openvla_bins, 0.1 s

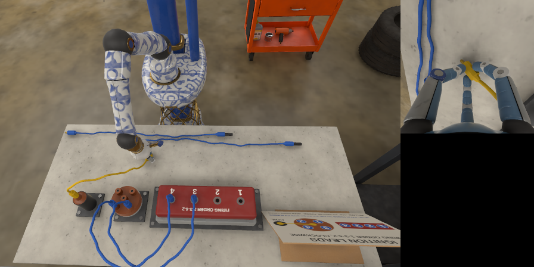R -242 102 1096, 10 32 94, -27 92 -28, 18, tips 0 -12 147, 18 10 147, -17 10 147. Base. Camera 1014, -3 -52 -85

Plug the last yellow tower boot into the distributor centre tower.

128 127 126 128 128 128 0 128 129 127 127 127 127 129 128 127 128 128 128
